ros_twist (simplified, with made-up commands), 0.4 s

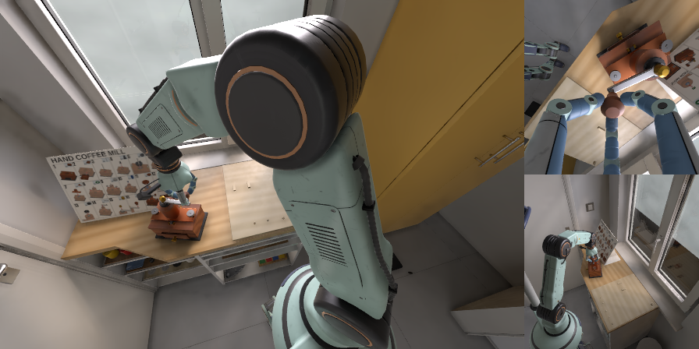R 441 242 249, 6 6 -100, 100 -4 6, 26, tips 0 -20 146, 19 11 146, -19 11 146. Base. Camera 37 172 733, 57 -31 -76, -48 -88 0

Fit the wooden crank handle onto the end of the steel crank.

twist: {linear: {x: 0.010, y: 0.002, z: -0.036}, angular: {x: 0.00, y: 0.00, z: 0.00}}
gripper: {position: 0.012}
thumb: {thumb_x: 0.000, thumb_y: 0.000, thumb_z: 0.000}
index: {index_x: 0.000, index_y: 0.000, index_z: 0.000}
middle: {middle_x: 0.000, middle_y: 0.000, middle_z: 0.000}
cmd_vel: {linear: {x: 0.000, y: 0.000}, angular: {z: 0.000}}
